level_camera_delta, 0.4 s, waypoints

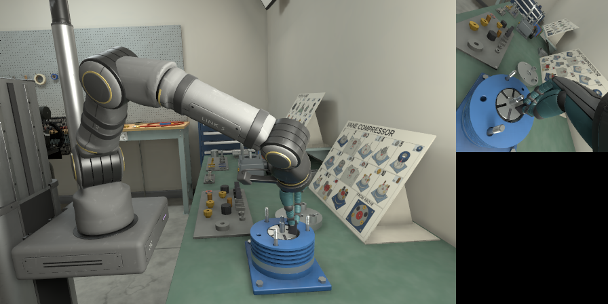R 125 255 519, 5 100 4, 39 -6 92, 0, tips 13 33 105, 20 46 106, 5 45 105. Base. Camera 368, -1 20 98, 100 4 0

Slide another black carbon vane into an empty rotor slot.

R500506500500500500500t500507498i499496499m500497498 B500500500
